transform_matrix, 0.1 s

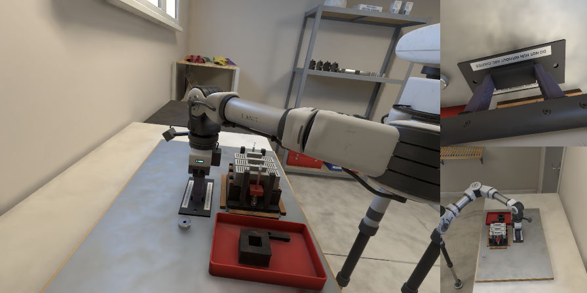R 748 52 43, 0 0 -100, 2 -100 0, 63. Base. Camera 706 539 364, 0 -93 -38, -99 -5 10
matrix: 1.000 0.021 0.000 0.748 0.021 -1.000 0.003 0.052 0.000 -0.003 -1.000 0.043; gripper: 0.063
base: 0.000 0.000 0.000

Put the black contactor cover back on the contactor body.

matrix: 1.000 0.020 0.002 0.748 0.020 -1.000 0.002 0.052 0.002 -0.002 -1.000 0.052; gripper: 0.051
